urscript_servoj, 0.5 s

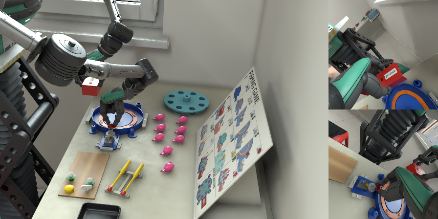R joints 58 2 -95 59 -80 84 61, 310 60 837, -1 3 -100, -99 12 2, 0, tips 15 37 124, 16 60 125, 7 44 65, -10 41 58, -22 41 52. L joints 50 54 -83 118 90 -92 -114, 208 167 915, 0 -1 -100, 100 5 0, 47, tips 15 -15 124, 24 -77 125, 6 -77 126, -10 -43 56, -22 -42 51. Torso joints 395. Base. Camera 597 -1025 1549, -9 86 -51, 99 14 5
servoj([1.0157, 0.0353, -1.6614, 1.0325, -1.3969, 1.4582, 1.0690]) # right
rq_move(254) # right
set_thumb([0.015, 0.037, 0.124]) # right
set_index([0.016, 0.060, 0.125]) # right
set_middle([0.007, 0.044, 0.065]) # right
set_ring([-0.010, 0.041, 0.058]) # right
set_little([-0.022, 0.041, 0.052]) # right
servoj([0.8650, 0.9431, -1.4544, 2.0583, 1.5789, -1.6071, -1.9954]) # left
rq_move(131) # left
set_thumb([0.015, -0.015, 0.124]) # left
set_index([0.024, -0.077, 0.125]) # left
set_middle([0.006, -0.077, 0.126]) # left
set_ring([-0.010, -0.043, 0.056]) # left
set_little([-0.022, -0.042, 0.051]) # left
set_torso([0.395])
set_base([0.000, 0.000, 0.0000])

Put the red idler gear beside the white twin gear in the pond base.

servoj([1.0113, 0.0317, -1.6632, 1.0216, -1.3985, 1.4552, 1.0610]) # right
rq_move(255) # right
set_thumb([0.016, 0.042, 0.123]) # right
set_index([0.017, 0.054, 0.123]) # right
set_middle([0.007, 0.044, 0.066]) # right
rq_move(171) # left
set_thumb([0.017, -0.038, 0.120]) # left
set_index([0.023, -0.066, 0.123]) # left
set_middle([0.005, -0.067, 0.123]) # left
set_base([0.000, 0.000, 0.0001])
